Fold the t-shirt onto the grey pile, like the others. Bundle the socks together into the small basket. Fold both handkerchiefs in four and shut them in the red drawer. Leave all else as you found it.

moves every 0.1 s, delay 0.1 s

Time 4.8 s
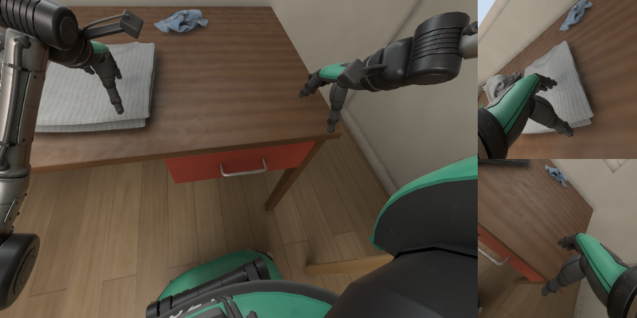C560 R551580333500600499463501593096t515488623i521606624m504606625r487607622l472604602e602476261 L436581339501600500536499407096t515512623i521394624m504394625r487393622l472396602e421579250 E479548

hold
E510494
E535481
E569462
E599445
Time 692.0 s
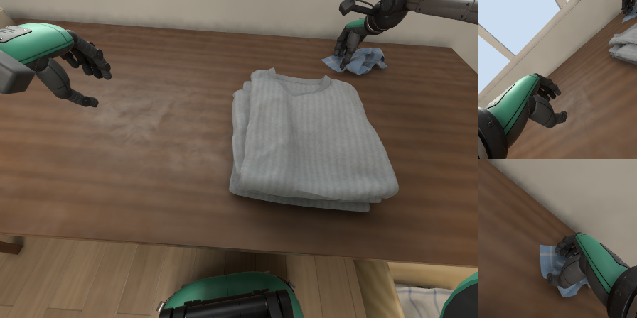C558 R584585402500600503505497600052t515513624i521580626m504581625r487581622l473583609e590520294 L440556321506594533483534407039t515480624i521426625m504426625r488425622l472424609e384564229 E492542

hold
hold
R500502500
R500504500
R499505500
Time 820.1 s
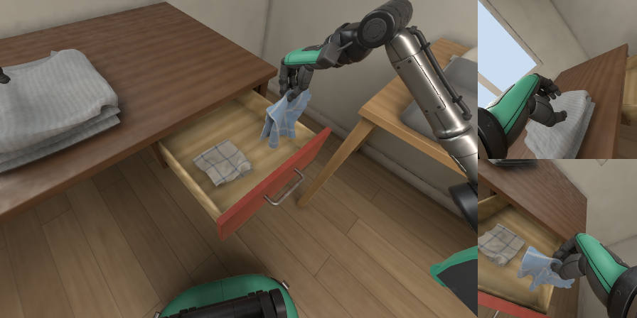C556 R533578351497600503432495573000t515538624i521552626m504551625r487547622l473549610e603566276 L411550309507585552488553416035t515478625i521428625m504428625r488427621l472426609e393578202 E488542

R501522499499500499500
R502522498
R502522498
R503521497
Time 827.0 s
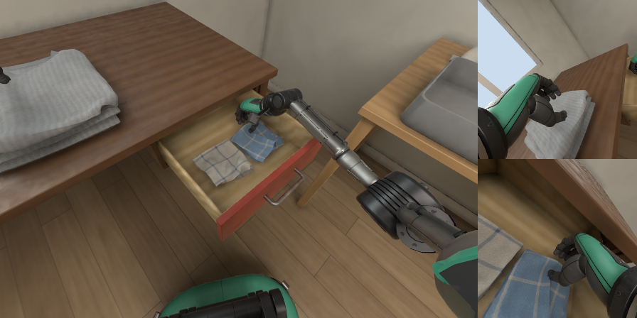C556 R511629374493600507432490573035t515521624i521572625m504572625r488572622l472574609e575581283 L411550309507585552488553416035t515478625i521428625m504428625r488427621l472426609e393578202 E488542

R498500503502500501500
R498500502502500502500
R499500502
hold
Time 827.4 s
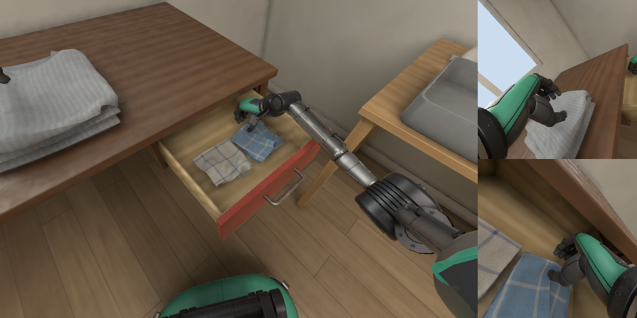C556 R510630375491599510433487573035t515521624i521572625m504572625r488573622l472575609e574581282 L411550309507585552488553416035t515478625i521428625m504428625r488427621l472426609e393578202 E488542

hold
hold
R500495499501500500500
R501490498
R502485498501500501500
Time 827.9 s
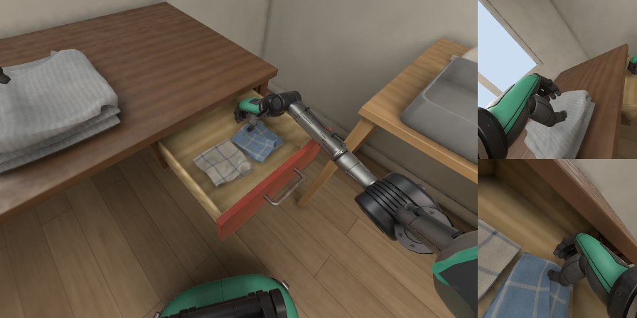C556 R510629376491599510433486573035t515521624i521572625m504572625r488573622l472575609e575581282 L411550309507585552488553416035t515478625i521428625m504428625r488427621l472426609e393578202 E488542

R503481497502500502500
R504480496
R505481495501500501500
R505482493
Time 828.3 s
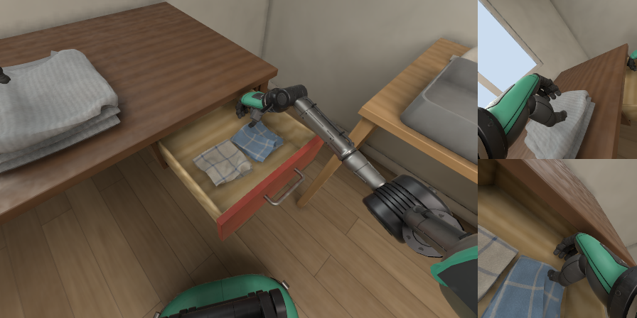C556 R511622374489599513433483572035t515521624i521572625m504572625r488573622l472575609e578581281 L411550309507585552488553416035t515478625i521428625m504428625r488427621l472426609e393578202 E488542

R506483491
R507483490
R508484489
R508484488
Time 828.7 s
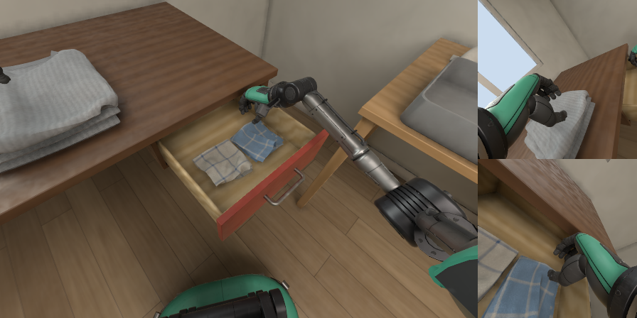C556 R514614371488598513433482572035t515521624i521572625m504572625r488573622l472575609e583580279 L411550309507585552488553416035t515478625i521428625m504428625r488427621l472426609e393578202 E488542

R508484488
R507484489
R506483490
R506482491
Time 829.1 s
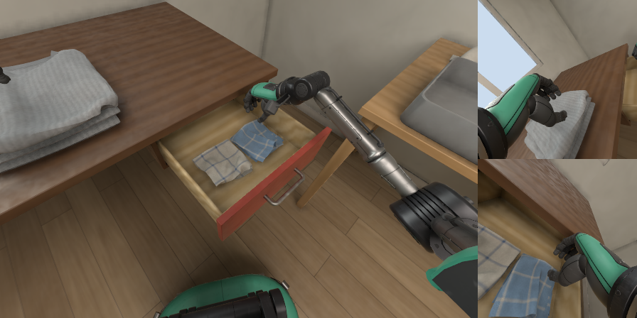C556 R517607366488598513433482572035t515521624i521572625m504572625r488573622l472575609e589579277 L411550309507585552488553416035t515478625i521428625m504428625r488427621l472426609e393578202 E488542

R506482491
R506483491
R505483491
R505486493
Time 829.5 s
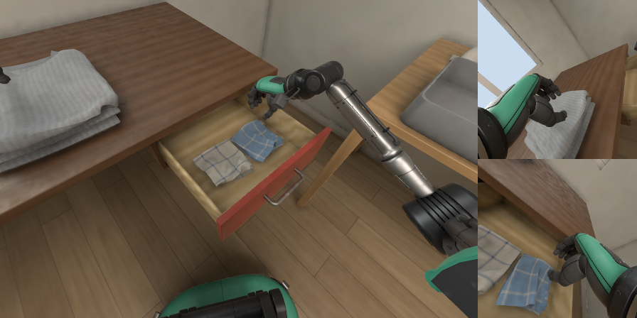C556 R520600362488598513433482572035t515521624i521572625m504572625r488573622l472575609e593577275 L411550309507585552488553416035t515478625i521428625m504428625r488427621l472426609e393578202 E488542

R503490495
R501494498
hold
hold
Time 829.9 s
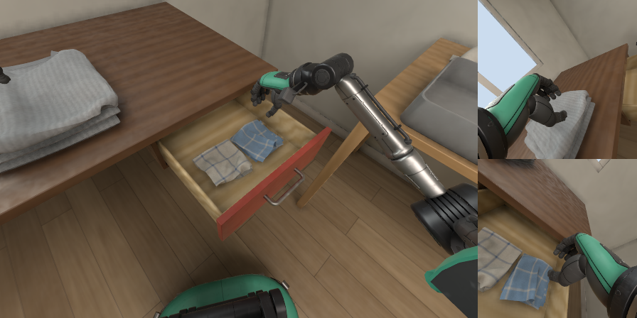C556 R521595360488598513433482572035t515521624i521572625m504572625r488573622l472575609e595576275 L411550309507585552488553416035t515478625i521428625m504428625r488427621l472426609e393578202 E488542

hold
R501501499500503500500t500497500i500503500m500503500r500503500l500503500
R502501499499508500500t500492500i500509500m500509500r500508500l500508500
R503503499499512500500t500491500i500510500m500509500r500509500l500508500
